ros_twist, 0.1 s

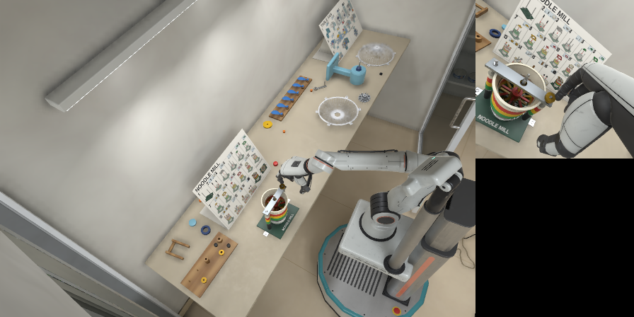R 454 109 205, 0 0 -100, 100 -7 0, 54, tips 21 17 176, 20 122 178, 9 62 105, -14 57 94, -30 55 85. Base. Camera 88 814 1527, 41 -44 -80, -85 -50 -16

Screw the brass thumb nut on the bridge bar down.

twist: {linear: {x: -0.062, y: 0.027, z: 0.000}, angular: {x: 0.00, y: 0.00, z: 0.00}}
gripper: {position: 0.051}
thumb: {thumb_x: 0.000, thumb_y: 0.000, thumb_z: 0.000}
index: {index_x: 0.003, index_y: -0.015, index_z: -0.002}
middle: {middle_x: 0.000, middle_y: 0.000, middle_z: 0.000}
ring: {ring_x: 0.000, ring_y: 0.000, ring_z: 0.000}
little: {little_x: 0.000, little_y: 0.000, little_z: 0.000}
cmd_vel: {linear: {x: 0.000, y: 0.000}, angular: {z: 0.00}}
